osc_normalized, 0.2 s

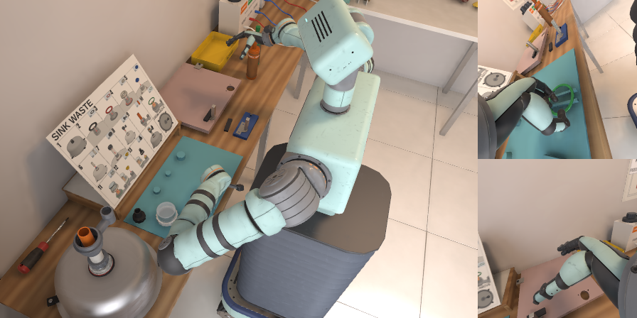R 422 -404 1057, 52 63 -57, 77 -64 0, 81, tips 13 -10 103, 18 89 104, 3 90 105. L 313 7 787, 0 0 -100, -50 87 0, 9, tips 15 -24 91, 14 -56 92, 5 -36 62. Base. Camera 30 681 1839, 19 -61 -77, -93 -37 6

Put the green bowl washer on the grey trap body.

[0.000, 0.000, 0.000, 0.000, 0.000, 0.000, -1.00, 0.000, 0.000, 0.000, 0.000, 0.000, 0.000, 0.000, 0.000, 0.000, 0.030, -0.058, 0.141, 0.000, 0.000, 0.000, 0.79, 0.000, 0.000, 0.000, 0.000, 0.000, 0.000, 0.000, 0.000, 0.000, 0.000, 0.000, 0.000]
